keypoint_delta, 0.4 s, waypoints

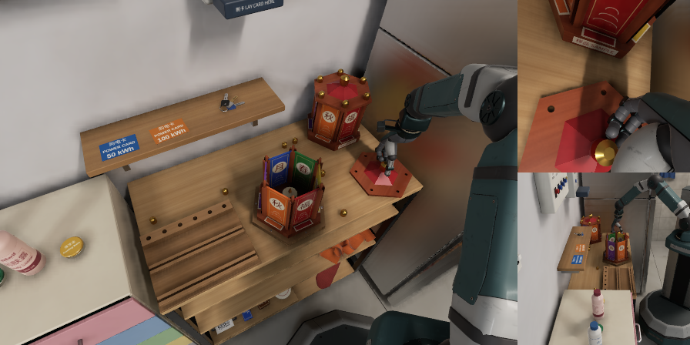R 363 687 525, -5 85 -53, 9 53 84, 32, tips 15 25 125, 23 71 98, 5 73 103. Base. Camera 730, -1 80 60, 100 1 0

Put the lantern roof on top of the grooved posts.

R500500500501509514498491486t500518498i500500500m500501500 B500500500
